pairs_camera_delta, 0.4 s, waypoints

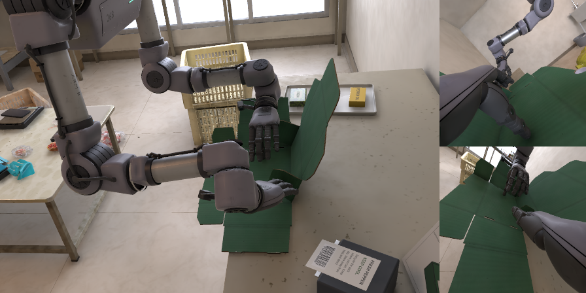R 94 165 983, 15 76 63, 47 -62 63, 28, tips 56 104 75, 30 140 101, 5 153 103, -20 144 98, -44 122 85. L 108 26 1157, 5 100 0, 25 -1 97, 96, tips 15 10 124, 26 -104 125, 5 -106 125, -16 -107 122, -40 -102 103. Base. Camera 1512, -13 -83 -54

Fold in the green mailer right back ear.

R: position x=-11 y=-11 z=+56 rotation rx=+6.1 ry=+10.2 rz=+9.0 grip=+1 thumb thumb_x=+1 thumb_y=+0 thumb_z=+0 index index_x=+0 index_y=+3 index_z=-4 middle middle_x=+0 middle_y=+1 middle_z=-1 ring ring_x=+0 ring_y=+0 ring_z=+0 little little_x=+0 little_y=+0 little_z=+0 | L: position x=-1 y=+9 z=+8 rotation rx=-1.7 ry=+0.6 rz=+0.7 thumb thumb_x=-4 thumb_y=+15 thumb_z=-7 index index_x=+0 index_y=-2 index_z=-1 middle middle_x=+0 middle_y=-1 middle_z=+0 ring ring_x=+0 ring_y=-1 ring_z=+0 little little_x=+0 little_y=-1 little_z=+0 | base forward=+0 left=+0 turn_left=+0.0
